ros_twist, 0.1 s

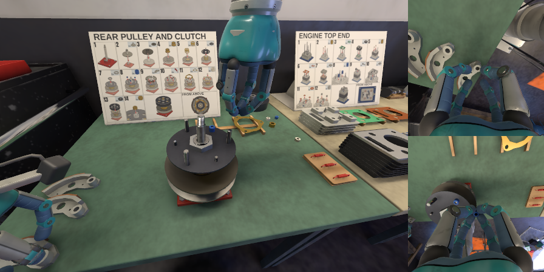R 377 -112 158, 0 0 -100, -76 -66 0, 7, tips 0 -10 123, 10 0 123, 0 11 123, -11 0 123. L 246 212 45, -2 0 -100, -37 -93 1, 26, tips 0 19 123, 20 0 123, 0 -20 123, -19 0 123. Base. Head -9 38. Camera 162 -14 271, 78 -13 -62, -16 -99 0

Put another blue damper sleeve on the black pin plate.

right_twist: {linear: {x: -0.043, y: 0.210, z: 0.065}, angular: {x: -0.08, y: 0.01, z: -0.07}}
right_gripper: {position: 0.000}
right_thumb: {thumb_x: 0.000, thumb_y: 0.000, thumb_z: 0.000}
right_index: {index_x: 0.000, index_y: 0.000, index_z: 0.000}
right_middle: {middle_x: 0.000, middle_y: 0.000, middle_z: 0.000}
right_ring: {ring_x: 0.000, ring_y: 0.000, ring_z: 0.000}
left_twist: {linear: {x: 0.000, y: 0.000, z: 0.000}, angular: {x: 0.00, y: 0.00, z: 0.00}}
left_gripper: {position: 0.026}
left_thumb: {thumb_x: 0.000, thumb_y: 0.000, thumb_z: 0.000}
left_index: {index_x: 0.000, index_y: 0.000, index_z: 0.000}
left_middle: {middle_x: 0.000, middle_y: 0.000, middle_z: 0.000}
left_ring: {ring_x: 0.000, ring_y: 0.000, ring_z: 0.000}
cmd_vel: {linear: {x: 0.000, y: 0.000}, angular: {z: 0.00}}
head: {pan: 0.00, tilt: 0.00}
